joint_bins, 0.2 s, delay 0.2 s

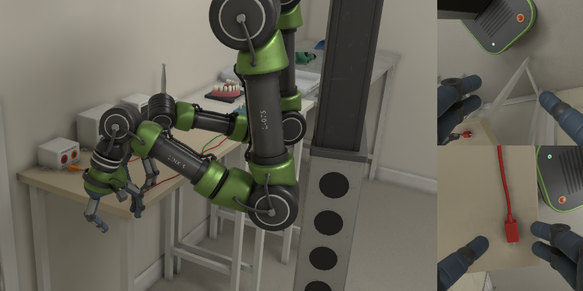R joints -25 -15 118 -26 -72 -133, 407 -111 46, 2 6 -100, -94 33 0, 43, tips 0 -31 145, 12 29 147, -12 30 146. L joints 3 -19 137 -10 -98 -140, 332 211 126, -15 -30 -94, 69 65 -32, 59, tips 0 39 145, 12 -37 147, -12 -37 147. Torso joints 706. Base. Camera -80 1243 769, 18 -91 -39, -98 -21 5

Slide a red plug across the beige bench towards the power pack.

129 126 122 128 138 129 65 128 129 128 128 126 128 128 127 128 128 128 128 128 128 128 120 128 128 128 128 128 128 128 128 128 128 128 128 128
